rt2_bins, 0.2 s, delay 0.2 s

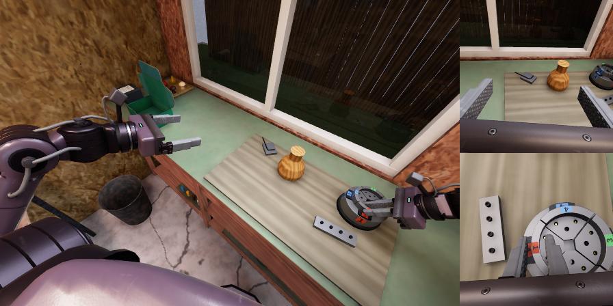R 524 -292 103, 15 56 -82, 97 -26 -1, 21. L 421 271 337, 79 -53 -31, -55 -84 4, 110. Base. Camera 128 29 639, 63 25 -74, 37 -93 0

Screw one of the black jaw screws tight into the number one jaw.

0 128 128 135 128 128 128 206 128 128 128 128 128 128 0 128 128 128
